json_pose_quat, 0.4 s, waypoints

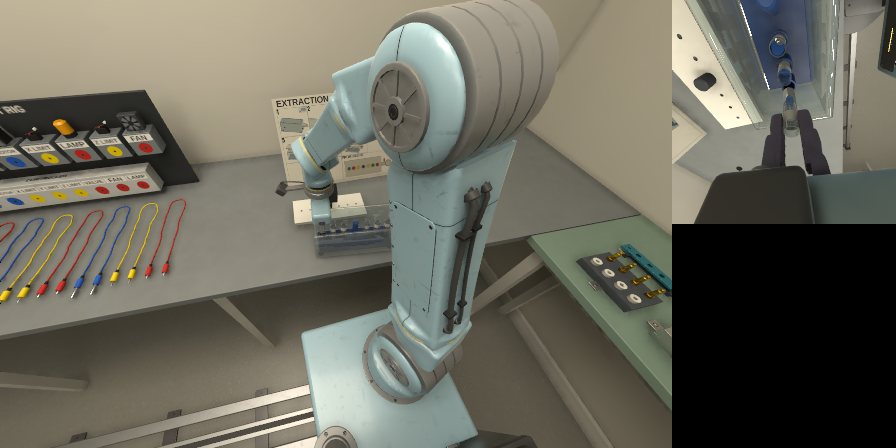R 414 99 131, 0 0 -100, -99 15 0, 15. Base. Head -15 52. Camera 13 165 608, 60 -16 -79, -26 -97 0
{"arm": {"position": [0.414, 0.099, 0.131], "rotation": [0.001, 0.653, -0.757, 0.003], "gripper": 0.015}, "base": [0.000, 0.000, 0.000], "head": [-0.262, 0.906]}

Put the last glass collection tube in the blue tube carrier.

{"arm": {"position": [0.414, 0.098, 0.124], "rotation": [0.000, 0.653, -0.757, 0.002], "gripper": 0.011}}
